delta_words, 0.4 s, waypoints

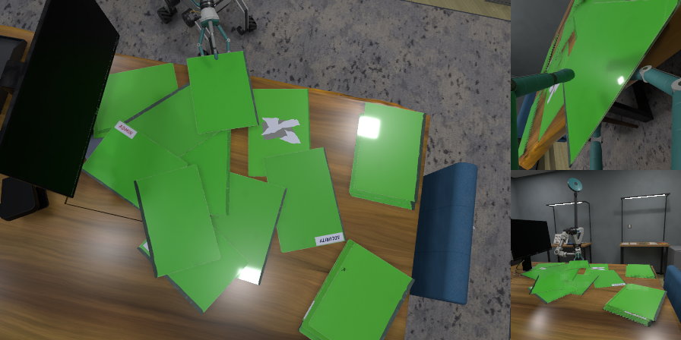R -149 1392 823, 17 30 -94, -5 96 29, 66, tips 0 -39 200, 34 20 199, -34 20 199. Base. Camera 1418, 1 97 25, 100 -1 0

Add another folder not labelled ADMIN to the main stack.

R right 0 close 11t500520497i500500500m500499500 B500500500
